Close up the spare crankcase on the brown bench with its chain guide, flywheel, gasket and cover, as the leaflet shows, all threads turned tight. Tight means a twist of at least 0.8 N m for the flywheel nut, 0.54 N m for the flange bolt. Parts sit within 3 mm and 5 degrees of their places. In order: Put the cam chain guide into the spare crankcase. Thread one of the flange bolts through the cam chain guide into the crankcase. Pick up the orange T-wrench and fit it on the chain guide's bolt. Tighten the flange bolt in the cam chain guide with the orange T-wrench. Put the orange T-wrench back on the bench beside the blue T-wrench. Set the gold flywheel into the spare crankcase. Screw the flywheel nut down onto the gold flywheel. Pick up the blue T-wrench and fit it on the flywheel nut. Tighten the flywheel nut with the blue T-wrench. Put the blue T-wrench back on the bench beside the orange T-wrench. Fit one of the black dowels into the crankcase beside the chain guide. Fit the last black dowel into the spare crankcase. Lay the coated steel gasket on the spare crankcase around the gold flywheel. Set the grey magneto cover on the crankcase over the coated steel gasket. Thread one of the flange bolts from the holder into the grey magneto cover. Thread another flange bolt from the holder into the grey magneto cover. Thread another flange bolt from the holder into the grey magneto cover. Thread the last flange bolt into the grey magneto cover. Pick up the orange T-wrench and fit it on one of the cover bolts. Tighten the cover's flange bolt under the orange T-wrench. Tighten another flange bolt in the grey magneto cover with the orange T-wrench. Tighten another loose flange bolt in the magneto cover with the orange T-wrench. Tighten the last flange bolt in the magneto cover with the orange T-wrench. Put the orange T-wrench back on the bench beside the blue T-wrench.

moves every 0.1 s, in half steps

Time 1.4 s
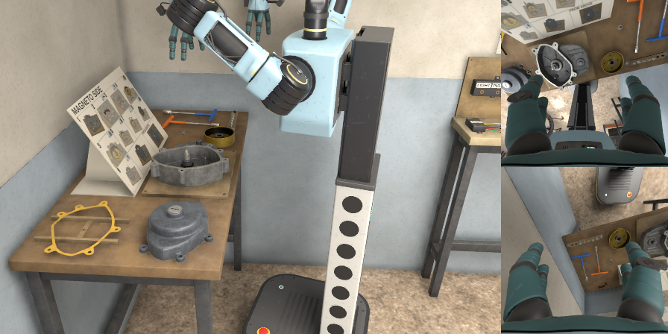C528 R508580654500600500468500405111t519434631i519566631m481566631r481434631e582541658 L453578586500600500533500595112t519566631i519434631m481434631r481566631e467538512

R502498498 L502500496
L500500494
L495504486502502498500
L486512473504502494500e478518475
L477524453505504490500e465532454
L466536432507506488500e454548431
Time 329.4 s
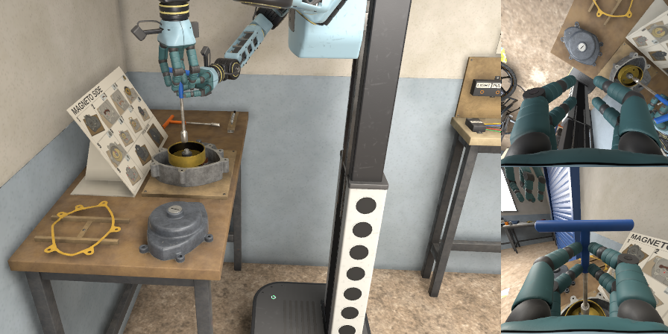C528 R453595550448500415415500552006t519490631i519512631m481512631r481490631e520561653 L462571481500600501459499591023t518520631i519481631m481480631r481520631e508513419

L527496388498598498500
L521498416496572499500
L514500452
L508500480
hold
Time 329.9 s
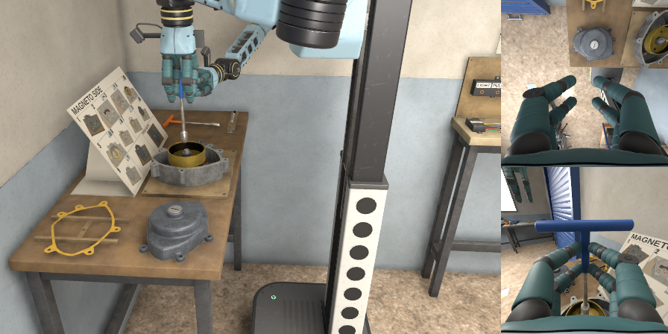C528 R453595549448500415415500552006t519490631i519512631m481512631r481490631e520561653 L465570464500600500506500600023t518520631i519481631m481480631r481520631e521523413

hold
L502498502500500500500
hold
hold
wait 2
R503498503
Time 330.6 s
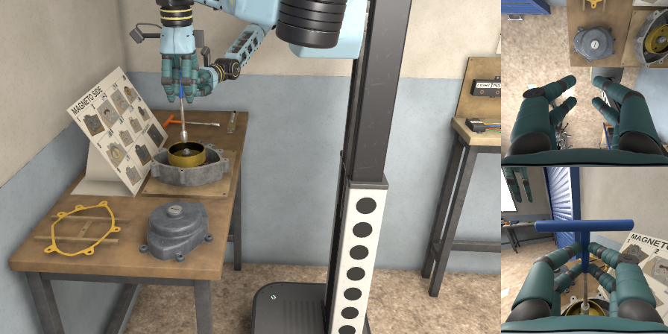C528 R453595549448500415415500552006t519490631i519512631m481512631r481490631e520561653 L465570464500600500506500600023t518520631i519481631m481480631r481520631e521523413

R503498503 L503498503
L503498503
hold
hold
hold
R502474502
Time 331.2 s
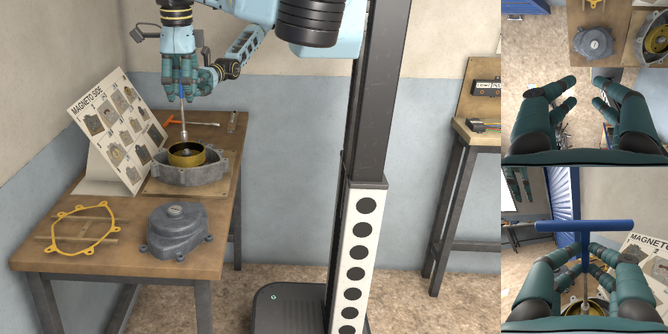C528 R453595550448500415415500552006t519490631i519512631m481512631r481490631e520560653 L465570465500600500506500600023t518520631i519481631m481480631r481520631e521523413

R502452502
R501442504
R498452509499502496500
R492476518497504476500
R487500527494508454500
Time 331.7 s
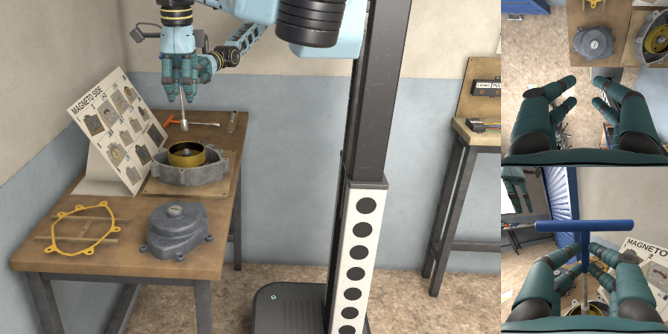C528 R451587552447504416416507554006t519490631i519512631m481512631r481490631e522557656 L465570465500600500506500600023t518520631i519481631m481480631r481520631e521523413

R483524536493512438500
R481540543491516430500
R482548549491520430500
R483550553489522431500
R484550557489526431500
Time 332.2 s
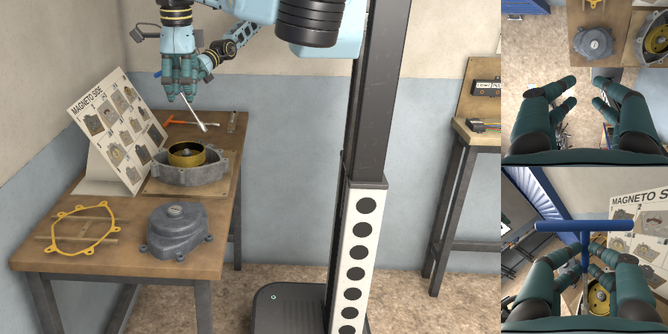C528 R447596561444526422437549561006t519490631i519512631m481512631r481490631e523552659 L465570465500600500506500600023t518520631i519481631m481480631r481520631e521523413

R486548556490530433500e527514502
R488544560490532433500e540530497
R489542564488536435500e540528497
R492540567488538437500
R492538567489540439500
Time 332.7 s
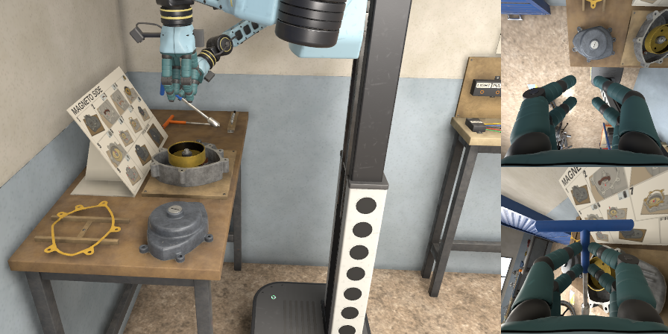C528 R444606573444546431479573565006t519490631i519512631m481512631r481490631e529555659 L465570465500600500506500600023t518520631i519481631m481480631r481520631e521523413

R494536567489544441500
R496534568488546443500
R498530568488550445500
R501528569489550447500
R503526569489552449500
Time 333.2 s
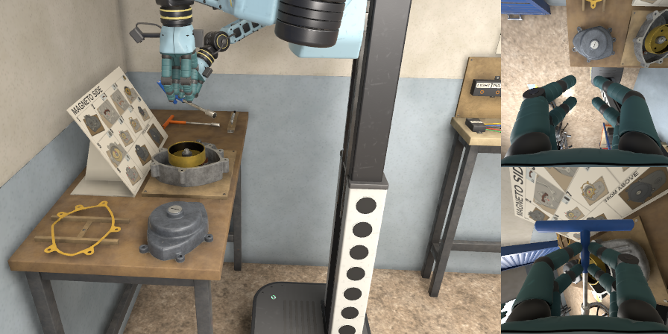C528 R443614589447566446537575555006t519490631i519512631m481512631r481490631e532554660 L465570465500600500506500600023t518520631i519481631m481480631r481520631e521523413

R505524571487554450500
R507522570487556452500
R509518570488558454500
R513516569488558455500
R513514569491560457500
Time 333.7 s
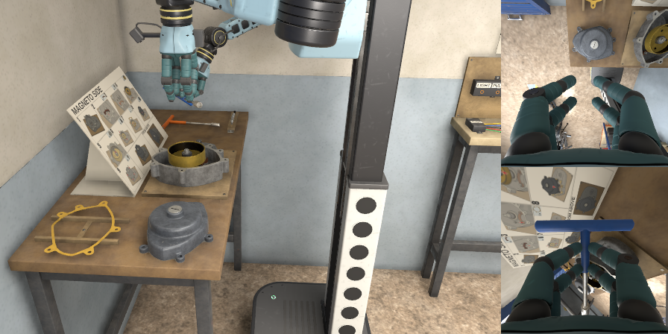C528 R445619604453579460578558524006t519490631i519512631m481512631r481490631e534551661 L465570465500600500506500600023t518520631i519481631m481480631r481520631e521523413

R515512568491562459500
R517510568492564461500
R519508568492564463500
R521504567492564465500
R523502567493566467500
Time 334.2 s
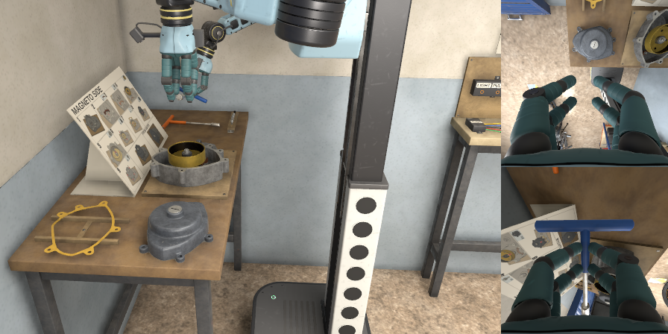C528 R448622618461588474592536484006t519490631i519512631m481512631r481490631e535548663 L465570465500600500506500600023t518520631i519481631m481480631r481520631e521523413

R525500566493568467500
R527500566493568469500
R528498562496568470500
R530496561496568472500
R531494559498570474500
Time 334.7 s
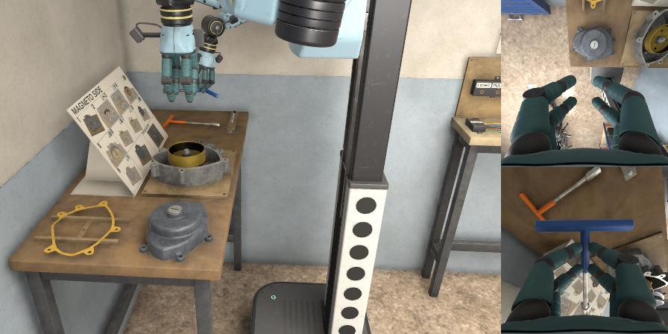C528 R454622633474596487575512435006t519490631i519512631m481512631r481490631e536544664 L465570465500600500506500600023t518520631i519481631m481480631r481520631e521523413

R533492558498570474500
R535490558499570476500
R535488556499570478500
R537488556502572479500
R538486553504572479500
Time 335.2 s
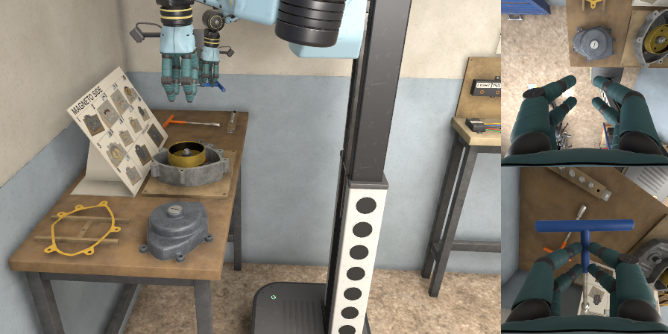C528 R461621646487599497533502406006t519490631i519512631m481512631r481490631e537540665 L465570465500600500506500600023t518520631i519481631m481480631r481520631e521523413

R538484551504572479500
R531482549504572481500
R520482547504568483500
R502482547504548489500
R483482547503524493500
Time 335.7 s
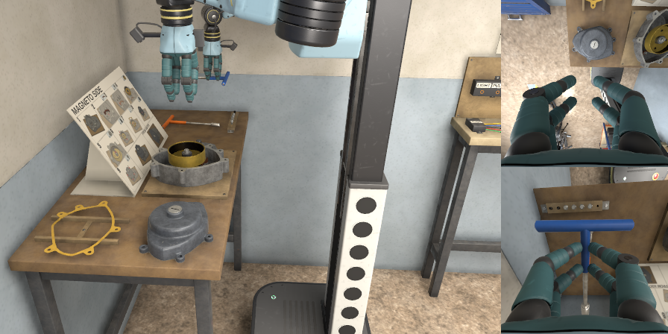C528 R465618657499600503488503401006t519490631i519512631m481512631r481490631e538538666 L465570465500600500506500600023t518520631i519481631m481480631r481520631e521523413

R460482554
R448484560
R441488566
R445494569
R454504563
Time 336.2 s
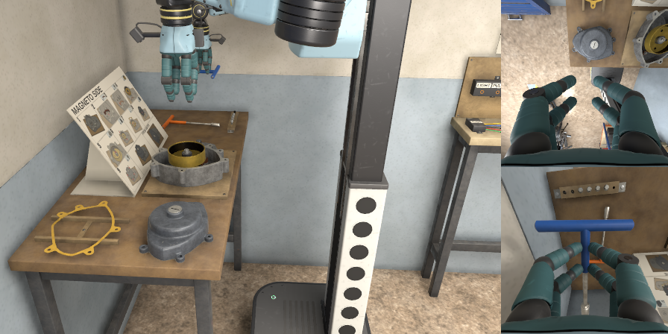C528 R454616670501600503486503401006t519490631i519512631m481512631r481490631e530546663 L465570465500600500506500600023t518520631i519481631m481480631r481520631e521523413

R464512553
R477512538
R488508521
hold
hold
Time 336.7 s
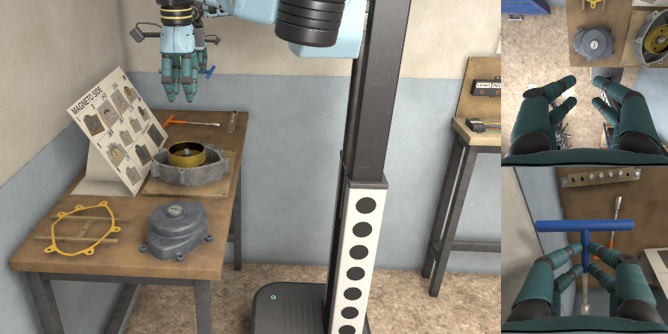C528 R450618677500600503487503401006t519490631i519512631m481512631r481490631e524550660 L465570465500600500506500600023t518520631i519481631m481480631r481520631e521523413

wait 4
R503496497
hold
hold
R502496498
hold
hold
R502500498 L502504498
R503510497e498508502 L502514498e498510500
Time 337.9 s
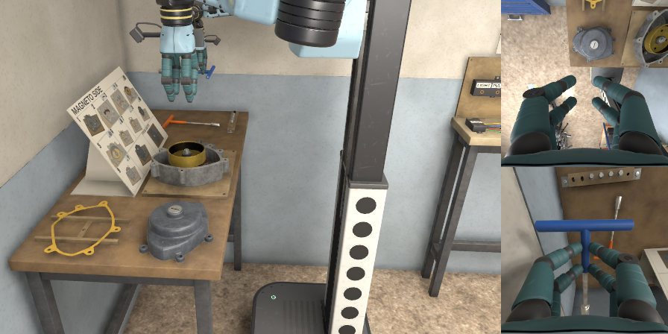C528 R450618677500600504487504401006t519490631i519512631m481512631r481490631e524550660 L465570465500600500506500600023t518520631i519481631m481480631r481520631e521523413

R504524499e498524502 L504528499e498526500
R504542499e498542500 L504544499e498542500
R502556500e495554497 L504558499e498550500
R502560498e495556497 L502562498e498552500
R502556498e498554498 L502558498e498552500
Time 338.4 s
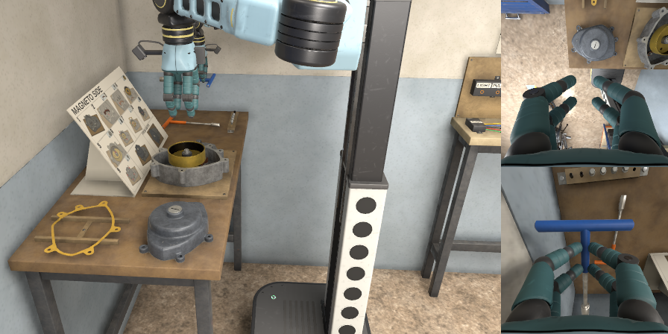C528 R450626677500600504487504401006t519490631i519512631m481512631r481490631e524558660 L465579465501600500506500600023t518520631i519481631m481480631r481520631e521531413

R502548498e498554500 L502552498e498552500
R502548500e498556500 L504552499e498554500
R504550499e498558498 L504554499e498554500
R504550499e498554498 L504552499e498552500
R502548498e498550498 L502550498e498548500
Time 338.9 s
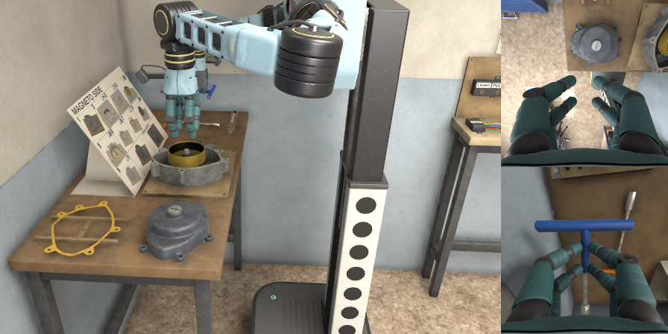C528 R450639677500600504487504401006t519490631i519512631m481512631r481490631e524570660 L465592465500600500506500600023t518520631i519481631m481480631r481520631e521542413

R502546498e498548500 L502548498e498548500
R502544498e498550500 L502548498e498550500
R504538499e500550502 L503540497e498550500
R502524500e500538502 L504528499e498536500
hold
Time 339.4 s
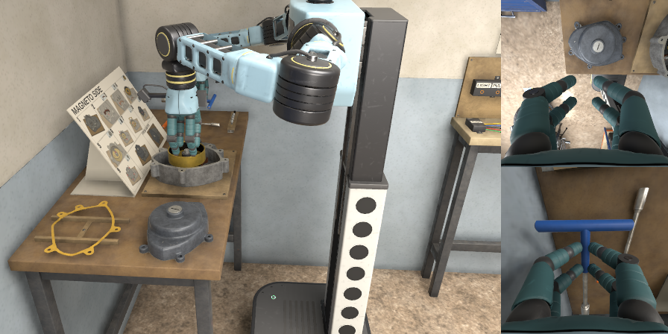C528 R450649677500600504487504401006t519490631i519512631m481512631r481490631e524580660 L465601465500600500506500600023t518520631i519481631m481480631r481520631e521553413

hold
hold
hold
R503522497
R503544497
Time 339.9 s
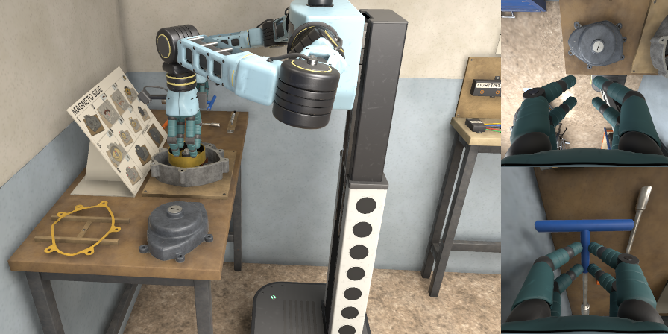C528 R450650677500600504487504401006t519490631i519512631m481512631r481490631e524581660 L465601465500600500506500600023t518520631i519481631m481480631r481520631e521553413

R502564498 L502500498
R502564498
R502550500
R504534499
R504520499
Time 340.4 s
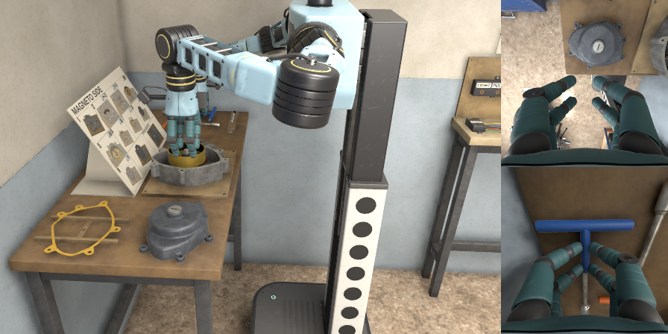C528 R450663677500600503487503401006t519490631i519512631m481512631r481490631e521586657 L465601465500600500506500600023t518520631i519481631m481480631r481520631e521553413

R504514499
R502508498
hold
hold
hold
R502504500t499510495i500483492m500483492r500517492
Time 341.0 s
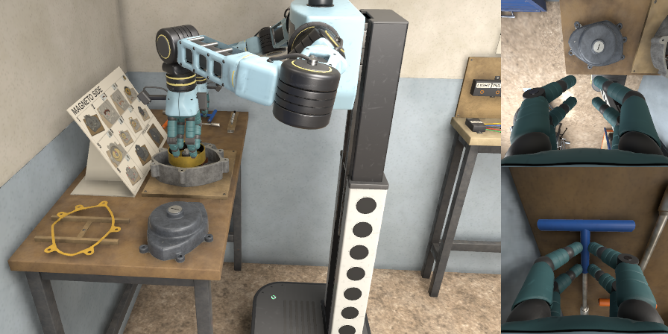C528 R450664676500600504487504401005t519490631i519512631m481511631r481490631e521587656 L465601465500600500506500600023t518520631i519481631m481480631r481520631e521553413

Rt500504499i500494498m500494498r500506498
Rt500499500i500501500m500501500r500499500
Rt500497500i500503500m500503500r500497500
Rt500495500i500505500m500505500r500495500
Rt500490500i500509500m500510500r500490500
Ri500510500
Rt500495500i500510500r500495500
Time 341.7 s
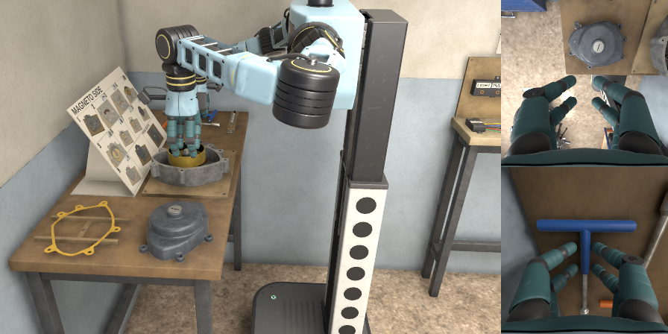C528 R450664677500600504487504401022t519480631i519519631m481519631r481480631e521587656 L465601465500600500506500600023t518520631i519481631m481480631r481520631e521553413

Ri500508500m500505500
hold
hold
R502494500
R502488500i500500501m500500501
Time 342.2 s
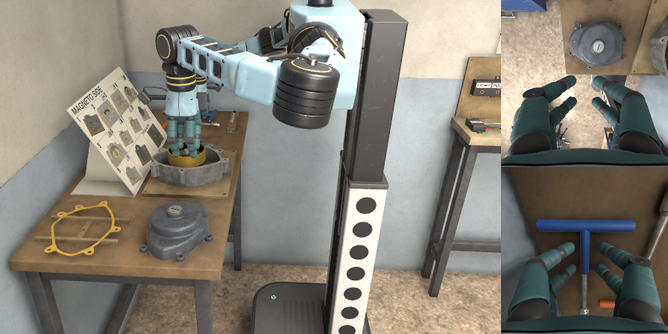C528 R450664677500600504487504401031t519479631i519526631m481524631r481479631e521587656 L465601465500600500506500600023t518520631i519481631m481480631r481520631e521553413

R502474500i500497501m500498501
R502462498i500495500m500497500
R502456500
R502456500
R502466500
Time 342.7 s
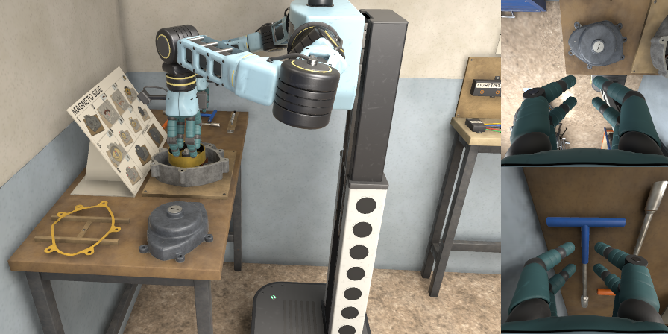C528 R450656676500600504487504401026t519479631i519522631m481521631r481479631e523584658 L465601465500600500506500600023t518520631i519481631m481480631r481520631e521553413

R502478500
hold
R502494500
hold
hold
hold
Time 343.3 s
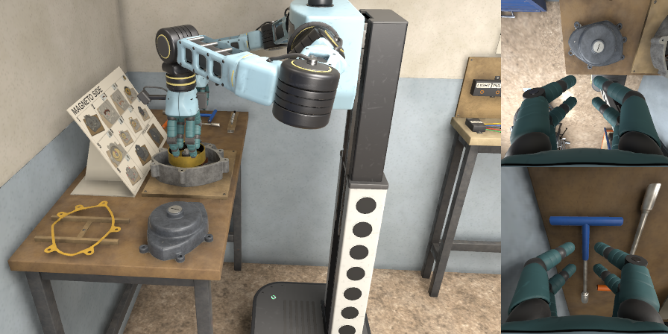C528 R450654677500600504487504401026t519479631i519521631m481521631r481479631e523583659 L465601465500600500506500600023t518520631i519481631m481480631r481520631e521553413

R505486487500478502500
R509474476500454502500
R515470466500428502500
R517474464498414502500
R519482463497406503500
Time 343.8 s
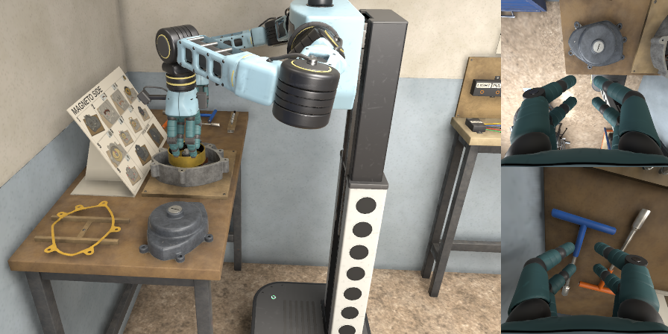C528 R451650672498600504521504402026t519479631i519521631m481521631r481479631e527579662 L465601465500600500506500600023t518520631i519481631m481480631r481520631e521553413

R517486466497404503500
R518490468497402503500
R518490470497402503500
R518492471495402503500
R519494473494402501500
